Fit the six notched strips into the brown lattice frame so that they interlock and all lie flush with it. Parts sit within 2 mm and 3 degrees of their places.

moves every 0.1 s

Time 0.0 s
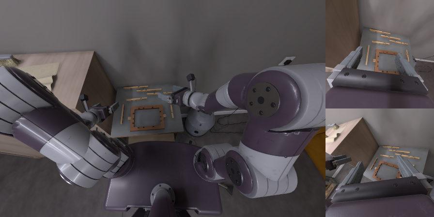C560 R505622344435545561575524561094e547536274 L425642338507560579599488500094e439542277 E502560

hold
B499501497
B497504490
R500499499 L500499499 B494507480
B491511470
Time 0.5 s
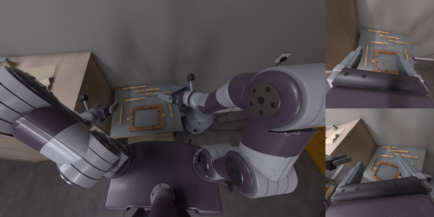C560 R505622344435545561575525561094e547536274 L425642338507560579599488500094e438542276 E502560

R499499498 B487515460
B485519451
B483522443
B481524436
B479526430
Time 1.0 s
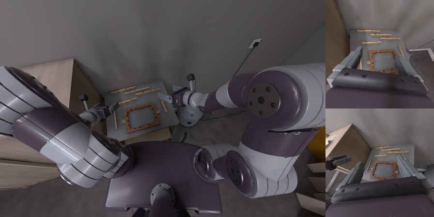C560 R505622344435545561575524561094e548536276 L425642338507560579599488500094e439542276 E502560

B478528425
B477530422
B476531419
L499500500 B476531419
B476531419
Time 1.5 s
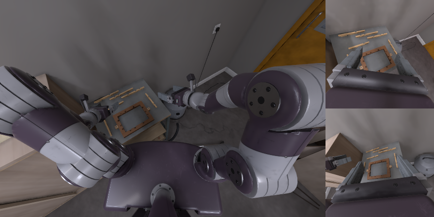C560 R505622344435545561575524562094e548536277 L425642338507560579599488500094e439542277 E502560

B477531421
B478530424
B479527428
B480525433
B482523440
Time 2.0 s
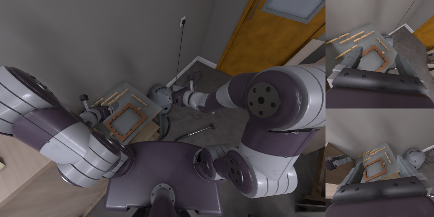C560 R506622344435545561575524561094e548536276 L425642338507560579599488500094e439542277 E502560

B485520448
B487516457
B489512466
B492509476
B496505486
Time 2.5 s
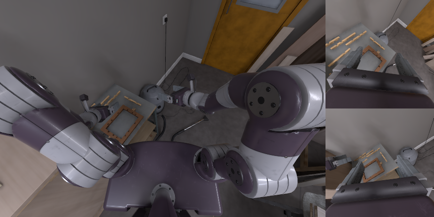C560 R506622344435545561575524561094e548536275 L425642338507560579599488500094e439542277 E502560

hold
hold
hold
hold
hold
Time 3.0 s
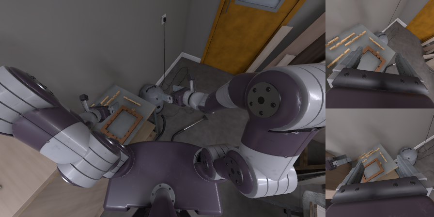C560 R505622344435545561575524561094e547536274 L425642338507560579599488500094e438542277 E502560

hold
R500502499 L500501499
R501506500e500507500 L501506500e500507500
R501512500e500513499 L501512500e501513499
R501517500e500518499 L501517500e501518499
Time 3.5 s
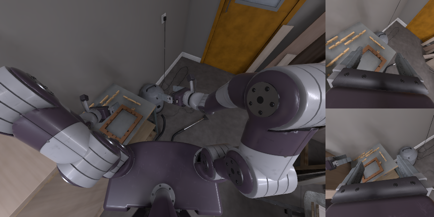C560 R506623344435545561575524561094e547536274 L425642338507560579599488500094e438541277 E502560

R500521500e500521502 L500521500e498521501
R500526500e499523505 L500526500e496525503
R500525499e500524503 L500525500e497525502
R500523499e500523501 L500523500e499523501
R501521500e500522500 L501521499e500522500
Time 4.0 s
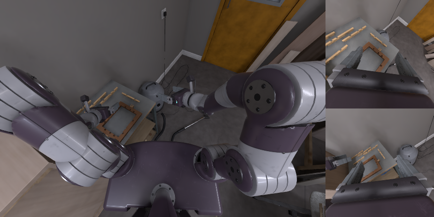C560 R505624344435545561575524562094e547536276 L425643338507560579599488500094e437542278 E502560

R501521500e500522500 L501521499e500522500
R501521499e500522499 L501521499e501522500
R500522499e500522499 L501522500e501522500
R500521500e500522499 L500521500e501522499
R501521500e500522499 L500521499e501522499
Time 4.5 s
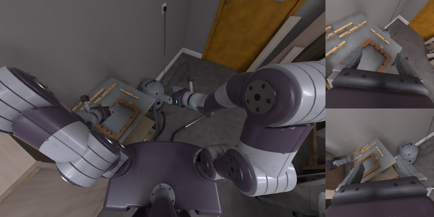C560 R505624344435545561575524561094e547536276 L425643338507560579599488500094e437542278 E502560

R501522500e500523500 L500522499e499523500
R501522499e500523499 L501522500e500522500
R500521499e500522499 L501521500e501522500
R500521500e500521500 L501521499e501521499
R500521500e500522500 L500521499e500522500
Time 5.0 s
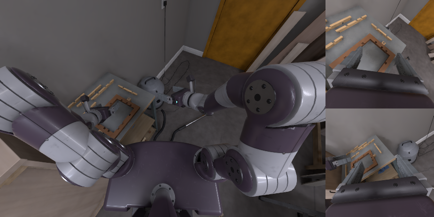C560 R505624344435545561575524561094e547536276 L425643338507560579599488500094e437542278 E502560

R501521500e500522499 L500521500e500522500
R501520499e500521498 L500520500e501521499
R501517499e500519496 L501516500e504518497
R500511500e501515495 L501511500e504513497
R500505500e500509496 L500505499e502507498
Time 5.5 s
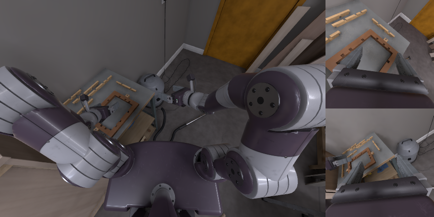C560 R505622344435545561575524562094e547536274 L425642338507560579599488500094e439542277 E502560

Re500503499
L500500500
hold
hold
hold
E510498
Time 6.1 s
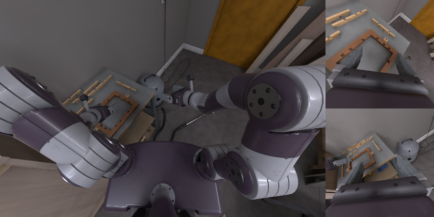C560 R505622344435545561575524561094e547537274 L425642338507560579599488500094e439542277 E502560

E534492
E567484
E599476
E620471
E624469
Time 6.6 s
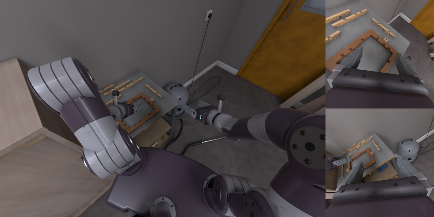C555 R544624334461545580592524531094e559538253 L467643356535560572593488465094e458544294 E523555

E611473
E583480
hold
hold
hold
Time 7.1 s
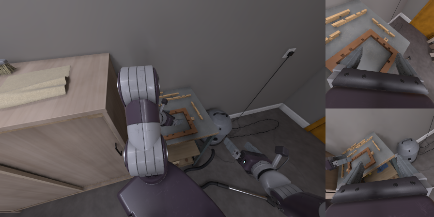C549 R582626305497545589597524491094e562540226 L521645358561560551571488430094e487546305 E547549

hold
hold
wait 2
R506500497500502500500 L501501505499501501460
R513500495500504500500 L503502512498503503460
R524500491500508500500 L506505524497506505460
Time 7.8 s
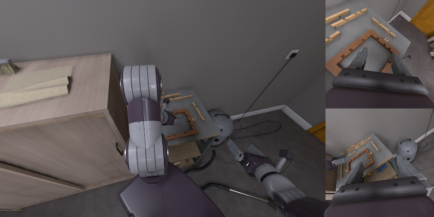C549 R585626304500545589596524488094e563540226 L522646360561562549569488428054e488546307 E547549

R534500486500511500500 L509507536496509507476
R542500480500514500500 L511509545495511509500
R545500477500515500500 L511510551496512511500
R539499477500514500500 L511510554496512512500
R531499480500512500500 L511510555496512512500
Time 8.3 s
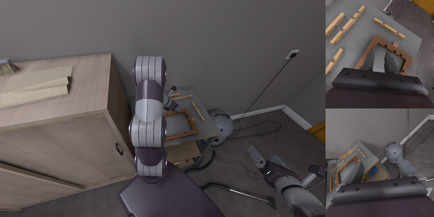C549 R605626294520545587591525466094e565540223 L528651383558576530554492416030e492550327 E547549

R521499485500509499500 L511510556497512512500
R513500490499506499500 L511509556498513512500
R506500495 L511509555499513512500
R502499498500501500500 L511509554499512512500
L510510550500511511500
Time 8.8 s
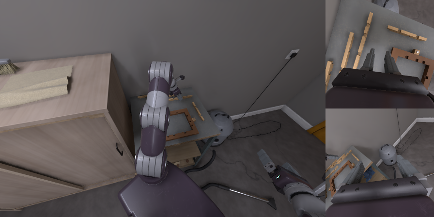C549 R612626289528545585587524458094e565540222 L535657413544589512533496406030e500567349 E547549

L508511544500509510500
L506511533501507507500
L504511523501505505500
L502508512
L501505504501501501500
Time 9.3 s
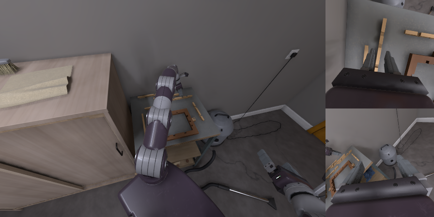C549 R612626289528545585587524458094e565540221 L538663428534594507522499402030e504590360 E547549

hold
hold
L500499499
hold
hold
hold
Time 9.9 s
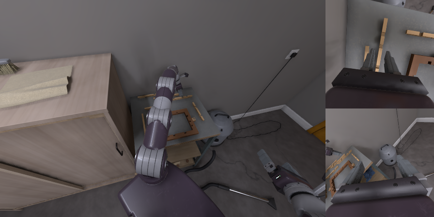C549 R612626289528545585587524458094e565540221 L538664429534594507522500402030e505591360 E547549

R500499497 L500498498
L500497497
hold
hold
hold
L500501498
